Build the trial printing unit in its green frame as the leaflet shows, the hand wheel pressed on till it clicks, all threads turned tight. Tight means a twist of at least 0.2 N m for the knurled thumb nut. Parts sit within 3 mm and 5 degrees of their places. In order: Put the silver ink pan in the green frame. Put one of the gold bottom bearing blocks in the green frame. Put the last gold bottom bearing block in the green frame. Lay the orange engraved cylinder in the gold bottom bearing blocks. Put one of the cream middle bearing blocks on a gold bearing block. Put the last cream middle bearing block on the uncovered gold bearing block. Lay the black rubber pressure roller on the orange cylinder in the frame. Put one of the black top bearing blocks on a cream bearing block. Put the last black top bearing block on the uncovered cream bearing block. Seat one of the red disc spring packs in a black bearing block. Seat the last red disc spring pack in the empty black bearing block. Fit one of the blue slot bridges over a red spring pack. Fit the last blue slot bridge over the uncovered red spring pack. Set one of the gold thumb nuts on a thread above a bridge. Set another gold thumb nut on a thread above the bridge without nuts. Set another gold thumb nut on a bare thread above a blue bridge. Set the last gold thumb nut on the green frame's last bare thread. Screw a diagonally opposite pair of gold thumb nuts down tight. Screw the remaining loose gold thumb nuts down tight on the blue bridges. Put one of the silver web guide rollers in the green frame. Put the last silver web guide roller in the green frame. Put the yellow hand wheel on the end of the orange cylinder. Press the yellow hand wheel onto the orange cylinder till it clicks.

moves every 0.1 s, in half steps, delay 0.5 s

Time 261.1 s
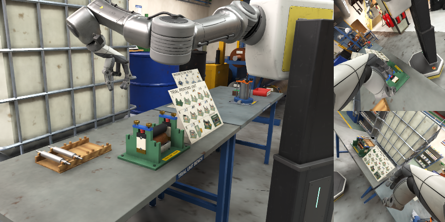C516 R677511648500600500401500516034t514526634i525576636m507576636r489576631e750454575 L459546486500600502427502432034t515474634i526424636m507424635r489457571e504505418

B462559501
B464556501
B467552501
B470547501
B473543500
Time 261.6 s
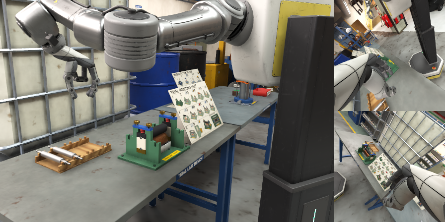C516 R656510615500600500401500516034t514526634i525576636m507576636r489576631e730454543 L438546452501600503427502432034t515474634i526424636m507424635r489457571e484505384

B476537501
B480531501
B484524501
B489518500
B493511500
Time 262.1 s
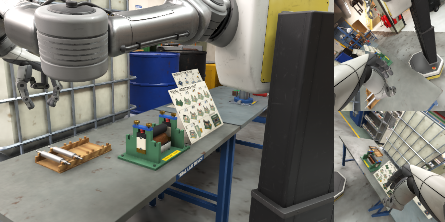C516 R638510586500600501401500515034t514526634i525576636m507576636r489576631e712454515 L421546423501600503427502431034t515474634i526424636m507424635r489457571e467505356

hold
hold
hold
hold
hold
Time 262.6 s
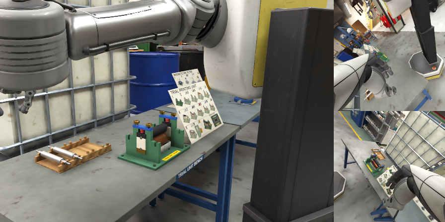C516 R628510571500600501401500515034t514526634i525576636m507576636r489576631e703454500 L412546407501600503428502431034t515474634i526424636m507424635r489457571e459505340

hold
hold
Rt499495501i500506501m500502500r500498499
Rt497484502i501519502m500512501r500484491
Rt495472501i500526501m500525501r500472473
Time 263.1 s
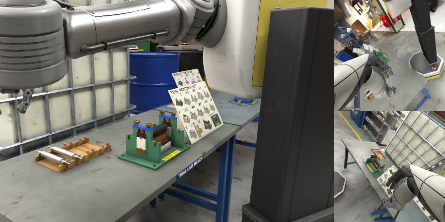C516 R628511571500600500401500515034t514526634i525576636m507576636r489576631e702454499 L412546407500600502428502431034t515474634i526424636m507424635r489457571e458505339

Rt495470498i500526499m500532500r500470453
Rt497479497i500520497m500525499r502483451
hold
Rr500501488
Rr500500496
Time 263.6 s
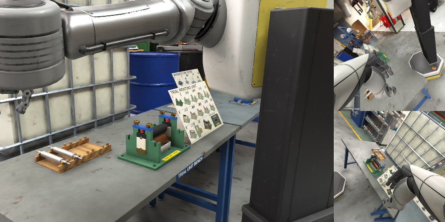C516 R628510571500600500401500515044t514521635i525582637m507579636r489572629e702454499 L412546407501600503428502431034t515474634i526424636m507424635r489457571e458505339

R500500500t500503501i500496501m500498500
R490504500t501507501i500493501m500495500r500500499 L502500502496496496500
R474510501t502510500i500490500m500491499 L504504506490490492500
R446522504t502511500i500490500m500490500 L508514514480482485500
R420536507500496500500t501509500i500490500m500489500 L513524524471476481500
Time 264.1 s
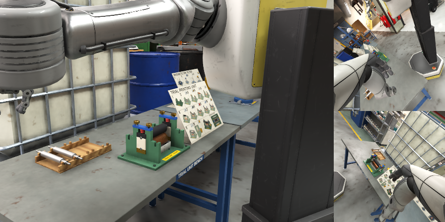C516 R628510571500600500401500515104t509490633i526612635m507612636r489543573e702454499 L412546407501600503428502431034t515474634i526424636m507424635r489457571e458505339

R398550507500486500500t501509500i500490500m500489500 L519540537465472479500e465476523
R386558508500476500500t502510500i500489500m500489500 L526550549461470479500e459500535
R382562508500464502500t502510500i500490500m500489500 L534558563457468481500
R380564506502452502500t502510500i500490500m500489500 L543562579456468485500
R382568504502446502500t502510500i500489500m500489500 L551560590458470491500
